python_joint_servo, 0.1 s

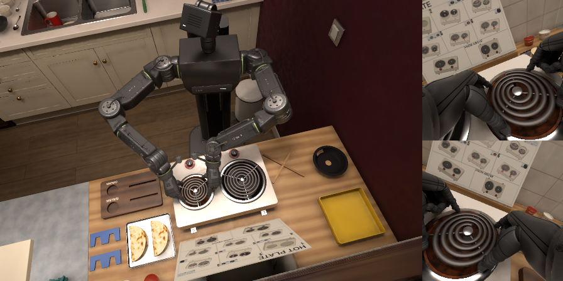R joints 88 51 -99 98 71 -40 59, 597 -154 949, -3 37 -93, 100 9 0, 52, tips 8 -5 104, 11 83 106, 5 37 60, -8 34 54, -18 33 48. L joints 100 13 -115 94 52 -58 123, 580 -56 949, 10 -36 -93, -96 -27 0, 59, tips 11 12 103, 12 -83 105, 6 -36 62, -8 -34 56, -18 -33 50. Torso joints 715. Base. Camera 968 10 2030, -50 -3 -87, 5 100 -6
right.servo_j([1.540, 0.882, -1.730, 1.703, 1.230, -0.694, 1.023])
right.gripper.move(0.052)
right.move_thumb(0.008, -0.005, 0.104)
right.move_index(0.011, 0.083, 0.106)
right.move_middle(0.005, 0.037, 0.060)
right.move_ring(-0.008, 0.034, 0.054)
right.move_little(-0.018, 0.033, 0.048)
left.servo_j([1.752, 0.219, -2.003, 1.637, 0.912, -1.006, 2.147])
left.gripper.move(0.059)
left.move_thumb(0.011, 0.012, 0.103)
left.move_index(0.012, -0.083, 0.105)
left.move_middle(0.006, -0.036, 0.062)
left.move_ring(-0.008, -0.034, 0.056)
left.move_little(-0.018, -0.033, 0.050)
torso.move(0.715)
base.move(0.000, 0.000, 0.000)

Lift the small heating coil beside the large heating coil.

right.servo_j([1.539, 0.877, -1.731, 1.707, 1.226, -0.696, 1.032])
right.gripper.move(0.031)
right.move_thumb(0.015, 0.018, 0.107)
right.move_index(0.013, 0.059, 0.107)
right.move_middle(0.005, 0.037, 0.058)
right.move_ring(-0.008, 0.034, 0.052)
right.move_little(-0.017, 0.033, 0.047)
left.servo_j([1.751, 0.217, -2.002, 1.636, 0.913, -1.004, 2.147])
left.gripper.move(0.025)
left.move_thumb(0.013, -0.016, 0.108)
left.move_index(0.014, -0.063, 0.108)
left.move_middle(0.006, -0.036, 0.059)
left.move_ring(-0.008, -0.034, 0.053)
left.move_little(-0.017, -0.033, 0.048)
